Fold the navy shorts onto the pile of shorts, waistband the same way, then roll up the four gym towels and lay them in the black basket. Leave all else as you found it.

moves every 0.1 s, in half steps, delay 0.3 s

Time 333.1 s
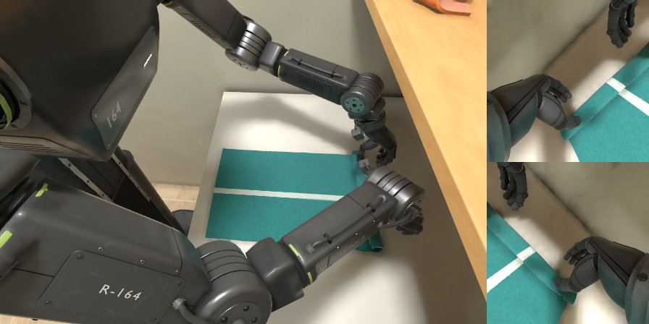C554 R575632304489599508599511505037t513514604i518564605m503564605r490564602l477566592e489580262 L579632344487599494404489527037t513486604i518436605m504436605r489436602l477433592e500579397

hold
L499498498500500500500
hold
hold
Lt504498501i500497500m500499500
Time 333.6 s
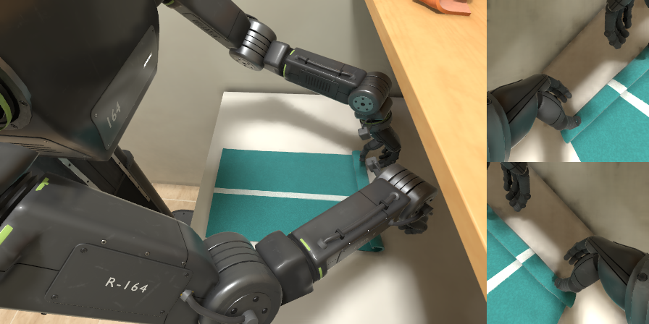C554 R576632304486599508599514506037t513514604i518564605m503564605r490564602l477566592e492578263 L580632343485599495405486527037t513486604i518436605m504436605r489436602l477433592e503578395

Lt525486499i501484499m500489502r500496501
Lt541468488i502465493m500467500r499483501l498493499
Lt540452473i504454482m500449490r498463495l495484496
Lt517445463i504461478m500450480r497453483l492473488
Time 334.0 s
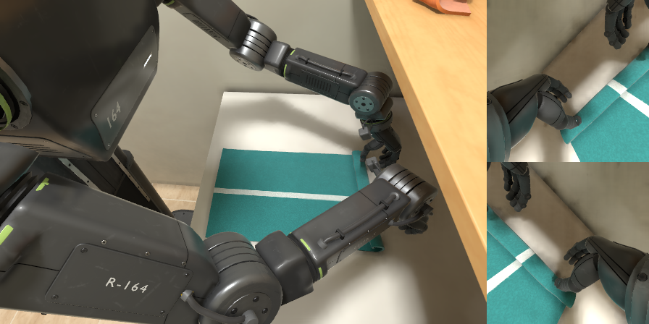C554 R576632304486599508599514506037t513514604i518564605m503564605r490564602l477566592e492578263 L580632343484599495405486527037t515485605i518434605m504435605r489436602l477433592e503578395

Lt493455468i503479484m500468481r497463481l492472483
Lt487474481
Lt491490493i500497496m500495495r499492492l498491492
Lt495497499i500498498l499497496
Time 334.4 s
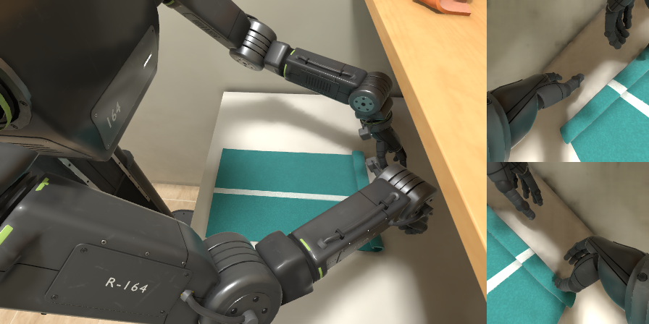C554 R576632304486599508599514506037t513514604i518564605m503564605r490564602l477566592e492578263 L580632343484599495405486527036t561431575i522384587m503380594r487392594l470412585e503578395

Rt504502501i500503500m500501500 Lt497499500r500498498
Rt523513499i501517499m500511502r500504501l500501500 Ll500498497
Rt541531489i502535493m500533500r499517501l497507499 L497498500t499499499l500498498
Rt540548474i504545482m500549491r497534496l494518495
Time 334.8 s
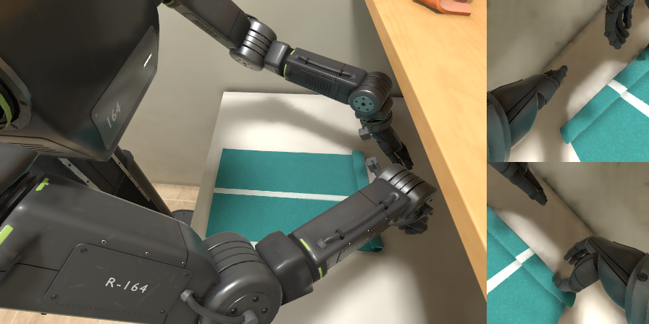C554 R576632304486599508599514506037t513514604i518564605m503564605r490564602l477566592e492578263 L580632343484599495405486527026t548414563i523379581m503371586r485379582l467398574e503578395

Rt518555463i504538478m500550480r496546484l492528487
Rt495546467i502520486m500532481r497538480l493528483 Ll500499498
Rt488527479i501508493
Rt491511492i500503496m501505495r499509491l498508492
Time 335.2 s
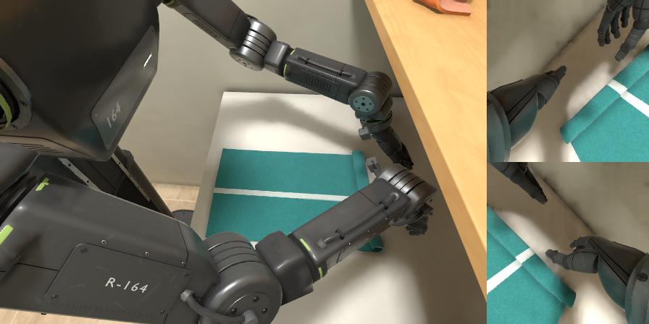C554 R576632304486599508599514506042t558550589i521605595m503605603r488590602l473578589e492578263 L580632343484599495405486527025t546413562i523379581m503371586r485378582l467397572e503578395

Rt494503500
R494500499499500496500t497501501l499502497 L494502499500500497500l499499498
R487506499499500491500t497501500 L487506499500500490500
R480514500497500482500 L480514500499500481500
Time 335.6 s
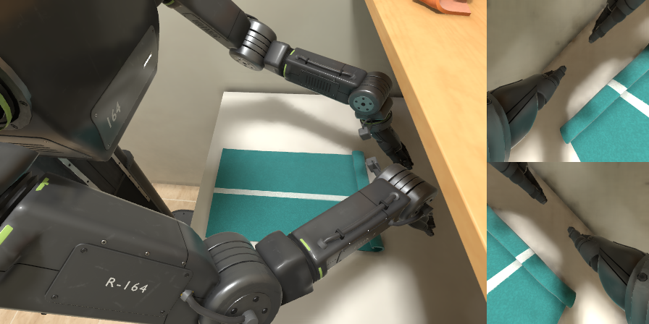C554 R576632304486599508599514506024t550586562i522619584m504628586r485620583l467601574e492578263 L580632343484599495405486527025t546412562i523379582m503371586r485378582l467398573e503578395

R474524502496500474500 L474522499497500472500
R472530503495502466500e450536482 L472530498498498467500e449528522
R472538503495502462500e449536488 L474536499497498462500
R478540504495502462500 L477540499497498462500
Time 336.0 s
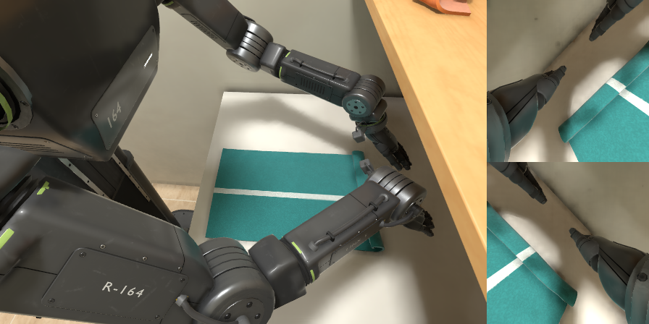C554 R575633304491599507600508505023t546587562i522618584m504629586r485621582l467603571e490579262 L579633343490599495404492527025t546412562i523379582m503371586r485378582l467399574e501579396

R482544503495500462500 L482542498497500462500
R488544504496500464500 L488544497497500462500
R492544503497500465500 L492544496496500464500
R497544502500502466500 L496544498495498466500
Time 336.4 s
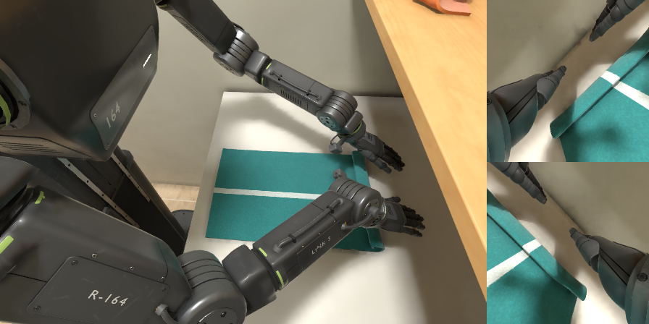C554 R572639304512599503599488504023t546587562i522618584m504629586r485621582l467603571e482585260 L576639343510599494404512526025t546412562i523379582m503371586r485378582l467399574e492584399

R501544502499502468500 L500542497495500469500
R501542502501500474500 L500542497494500475500
R498538501502500482500 L499540498497500482500
R496534501 L496534498
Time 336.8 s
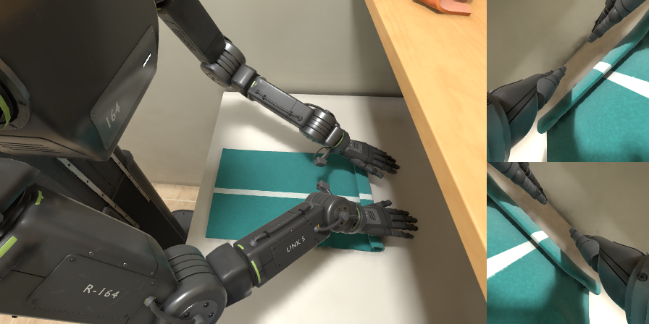C554 R572646305531595502595469504024t546587562i522618584m504629586r485621582l466603571e475590263 L576646343530595491408531525025t546412562i523379582m503371586r485378582l467399574e484589396

R496524501501500494500 L494526499499500496500
R496516501 L494516499
R496508501 L497508500
hold
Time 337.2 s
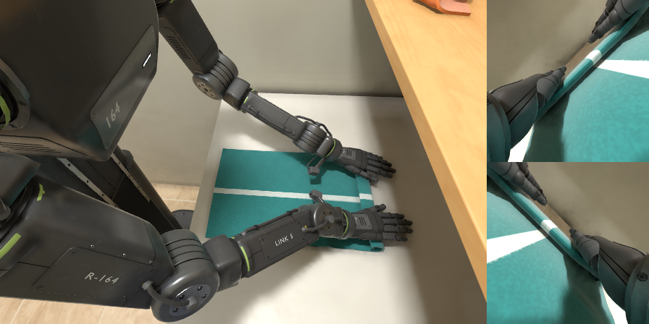C554 R572652305540592502592460504024t546587562i522619584m504629586r485621582l466603571e472591269 L576652343538592489411540524025t546412562i523379582m503371586r485378582l467399574e479593388

hold
hold
hold
hold
